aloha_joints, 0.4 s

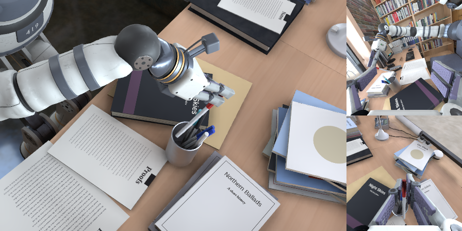R joints 136 18 95 69 99 61 -2, 603 31 261, 47 53 -70, 81 -58 11, 9. L joints 154 85 61 109 -3 -60 78, 384 200 278, 12 -99 -7, -93 -9 -36, 120. Torso joints 343. Camera 725 -399 879, -23 46 -86, 81 57 9
[2.682, 1.490, 1.063, 1.908, -0.053, -1.053, 1.367, 1.00, 2.380, 0.314, 1.656, 1.213, 1.729, 1.069, -0.041, 0.08, 0.343]

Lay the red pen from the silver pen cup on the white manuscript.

[2.682, 1.491, 1.063, 1.909, -0.053, -1.053, 1.368, 1.00, 2.398, 0.389, 1.620, 1.403, 1.750, 1.229, -0.314, 0.00, 0.343]
